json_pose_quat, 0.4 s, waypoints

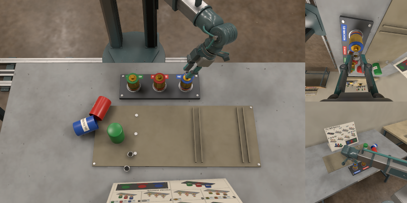R 560 287 132, 8 -42 -90, 98 18 0, 23. Base. Camera 1167 167 1167, -42 -2 -91, 0 100 -2
{"arm": {"position": [0.560, 0.287, 0.132], "rotation": [0.169, 0.625, 0.749, -0.140], "gripper": 0.023}, "base": [0.000, 0.000, 0.000]}

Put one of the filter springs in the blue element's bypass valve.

{"arm": {"position": [0.561, 0.282, 0.131], "rotation": [0.047, 0.641, 0.765, -0.041], "gripper": 0.017}, "base": [0.000, -0.001, 0.000]}
